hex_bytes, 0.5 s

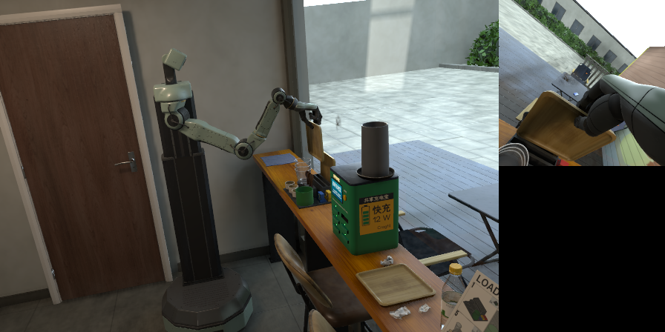R 294 499 2147, 29 96 5, 94 -29 19, 1, tips 19 44 148, 30 63 150, 8 65 150, -13 52 67. Base. Camera 881, -3 31 95, 99 11 0

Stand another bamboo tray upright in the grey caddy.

7E187B88E80D812826FFF800800800800800800800800800800800800800800800
